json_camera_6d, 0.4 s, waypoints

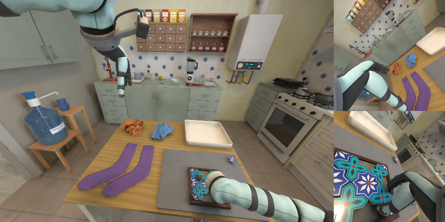R 237 372 522, -2 87 49, 76 -30 57, 47, tips 12 10 105, 17 69 105, 4 70 105. L -116 -66 308, -2 87 48, 13 48 -87, 81, tips 13 10 103, 18 -89 104, 3 -90 105. Base. Camera 621, 2 -87 -48
{"right": {"position": [0.237, 0.372, 0.522], "rotation": [-0.649, -0.382, 0.658, 0.761, -0.301, 0.575], "gripper": 0.047, "thumb": [0.012, 0.010, 0.105], "index": [0.017, 0.069, 0.105], "middle": [0.004, 0.070, 0.105]}, "left": {"position": [-0.116, -0.066, 0.308], "rotation": [0.991, -0.046, 0.128, 0.134, 0.482, -0.866], "gripper": 0.081, "thumb": [0.013, 0.010, 0.103], "index": [0.018, -0.089, 0.104], "middle": [0.003, -0.090, 0.105]}, "base": [0.000, 0.000, 0.000]}

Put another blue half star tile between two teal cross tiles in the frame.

{"right": {"position": [0.328, 0.305, 0.604], "rotation": [-0.732, -0.349, 0.586, 0.681, -0.343, 0.647], "gripper": 0.061, "thumb": [0.013, 0.002, 0.105], "index": [0.017, 0.076, 0.105], "middle": [0.004, 0.076, 0.105]}, "left": {"position": [-0.116, -0.066, 0.309], "rotation": [0.991, -0.047, 0.128, 0.135, 0.482, -0.866], "gripper": 0.081, "thumb": [0.013, 0.010, 0.103], "index": [0.018, -0.089, 0.104], "middle": [0.003, -0.090, 0.105]}, "base": [0.000, 0.000, 0.000]}
